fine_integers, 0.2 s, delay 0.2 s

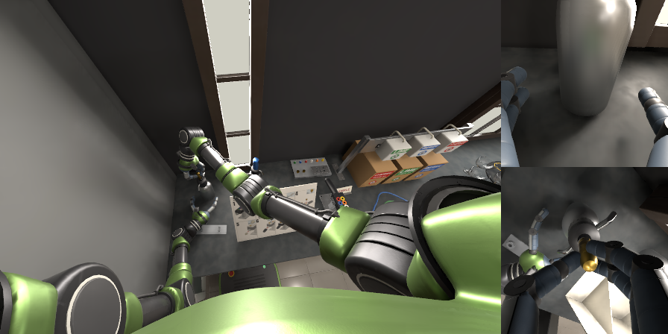R 567 177 260, 6 -7 -100, 66 -74 9, 5, tips 0 -11 143, 12 10 145, -12 13 146. L 520 186 59, 96 -16 -23, -16 -99 0, 120, tips 0 69 145, 12 -68 147, -12 -68 147. Base. Camera 103 -10 974, 54 -10 -84, -17 -99 0
56739,17728,26045,28556,10905,528,508,0,-1066,14327,1151,1034,14515,-1152,1268,14564,51951,18584,5878,23774,-1963,18876,11987,0,6872,14538,1152,-6820,14709,-1151,-6830,14678,0,0,0

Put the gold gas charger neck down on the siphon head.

56748,17766,25853,28740,10377,487,741,0,-1267,14353,1151,1264,14541,-1151,1453,14592,51997,18578,5861,23781,-1966,18871,11979,0,6879,14532,1152,-6828,14701,-1151,-6820,14687,4,1,1
